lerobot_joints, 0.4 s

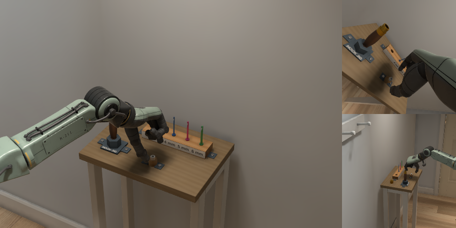R joints 26 12 87 0 -53 -28, 633 -276 62, 6 -34 -94, 99 -7 9, 40, tips 20 16 149, 20 96 150, 8 53 90, -14 48 80. Torso joints 712. Camera -495 -789 1044, 76 31 -58, 38 -92 1
{"j1.pos": 26.4, "j2.pos": 11.8, "j3.pos": 87.1, "j4.pos": 0.2, "j5.pos": -52.8, "j6.pos": -28.2, "grip.pos": 34, "thumb_x.pos": 20.0, "thumb_y.pos": 15.7, "thumb_z.pos": 148.9, "index_x.pos": 19.6, "index_y.pos": 96.2, "index_z.pos": 149.8, "middle_x.pos": 8.3, "middle_y.pos": 52.5, "middle_z.pos": 89.7, "ring_x.pos": -13.8, "ring_y.pos": 48.3, "ring_z.pos": 79.8, "t1.pos": 712.2}

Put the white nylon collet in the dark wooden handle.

{"j1.pos": 26.3, "j2.pos": 11.7, "j3.pos": 85.9, "j4.pos": -0.3, "j5.pos": -51.2, "j6.pos": -28.1, "grip.pos": 26, "thumb_x.pos": 20.0, "thumb_y.pos": 22.0, "thumb_z.pos": 148.9, "index_x.pos": 19.6, "index_y.pos": 88.7, "index_z.pos": 149.9, "middle_x.pos": 8.3, "middle_y.pos": 52.5, "middle_z.pos": 89.6, "ring_x.pos": -13.8, "ring_y.pos": 48.3, "ring_z.pos": 79.8, "t1.pos": 712.2}
